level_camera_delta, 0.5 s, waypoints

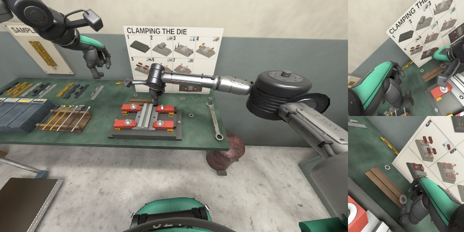R -91 407 452, 0 100 -1, -18 1 98, 24, tips 17 19 106, 17 74 107, 6 43 74, -10 40 66, -21 39 60. L -245 224 391, 0 100 1, -4 1 -100, 23, tips 16 -20 107, 17 -73 108, 6 -43 74, -10 -40 66, -21 -39 59. Base. Camera 427, 1 76 65, 100 -1 0

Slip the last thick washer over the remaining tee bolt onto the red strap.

R499510500500499501499t500502500i500498500m500500498r500500500l500500500 L500500500500500500501t500501501m500500500r500500500l500500500 B500500500
